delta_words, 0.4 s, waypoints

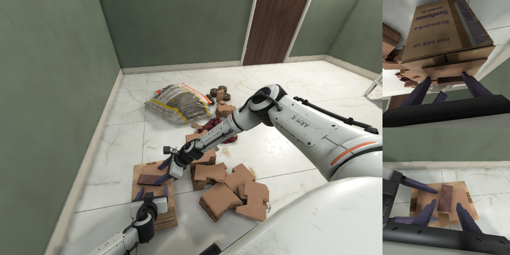R -152 645 382, -64 77 5, 7 0 100, 65. L -172 693 336, -11 63 77, -99 0 -15, 97. Head -30 42. Camera 990, 0 67 74, 100 0 0

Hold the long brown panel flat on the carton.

R right 58 up 64 away 12 tipaway 0 L up 12 near 1 open 19
